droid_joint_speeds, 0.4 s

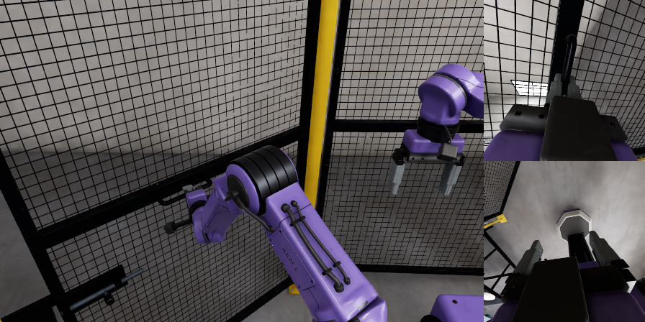R joints 140 1 72 74 105 112 -151, 419 77 1143, 0 0 -100, 0 -100 0, 94. L joints 139 30 -26 97 -30 54 -95, 610 619 974, 88 44 -17, -13 -12 -98, 14. Torso joints 686. Camera -184 400 1569, 85 7 -52, 6 -100 -2

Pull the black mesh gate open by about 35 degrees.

[0.00, -0.01, 0.00, -0.01, 0.00, 0.00, 0.00, 0.00, 0.14, -0.40, 0.04, 0.65, 0.57, 0.40, -0.34, 1.00, 0.000]
